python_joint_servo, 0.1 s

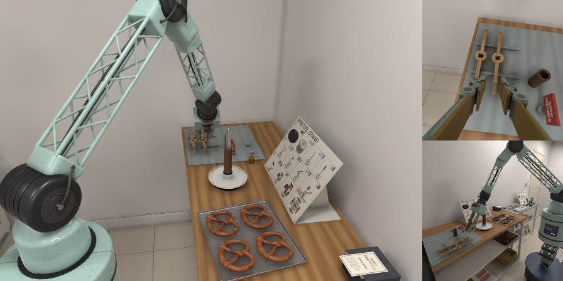R joints 41 47 107 -82 -23 -133, 801 -486 111, 59 1 -81, 0 -100 -1, 32. Torso joints 155. Base. Camera -647 -336 862, 88 -11 -47, -14 -99 -2
arm.servo_j([0.709, 0.828, 1.871, -1.424, -0.407, -2.325])
arm.gripper.move(0.032)
torso.move(0.155)
base.move(0.000, 0.000, 0.000)

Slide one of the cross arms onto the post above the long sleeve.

arm.servo_j([0.686, 0.872, 1.800, -1.420, -0.398, -2.303])
